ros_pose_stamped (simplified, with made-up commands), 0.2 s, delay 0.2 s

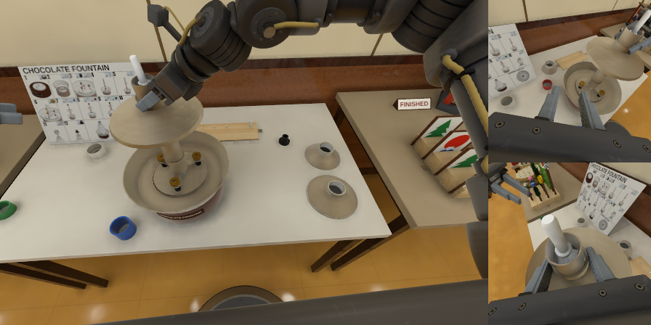R 524 153 385, 25 76 -60, 95 -31 0, 56. L 486 410 389, 55 -60 -57, -73 -68 0, 33. Base. Camera 126 -7 640, 62 -6 -78, -9 -100 0
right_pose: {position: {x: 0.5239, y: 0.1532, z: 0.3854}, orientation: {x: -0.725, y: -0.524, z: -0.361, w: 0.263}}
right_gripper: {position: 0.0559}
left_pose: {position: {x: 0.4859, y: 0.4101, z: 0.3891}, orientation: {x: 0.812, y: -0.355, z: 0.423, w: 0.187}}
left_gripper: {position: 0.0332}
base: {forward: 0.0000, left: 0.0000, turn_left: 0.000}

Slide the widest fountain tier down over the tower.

right_pose: {position: {x: 0.5227, y: 0.1532, z: 0.3012}, orientation: {x: -0.724, y: -0.525, z: -0.361, w: 0.264}}
right_gripper: {position: 0.0459}
left_pose: {position: {x: 0.4856, y: 0.4100, z: 0.3891}, orientation: {x: 0.812, y: -0.355, z: 0.423, w: 0.187}}
base: {forward: -0.0001, left: 0.0000, turn_left: 0.000}
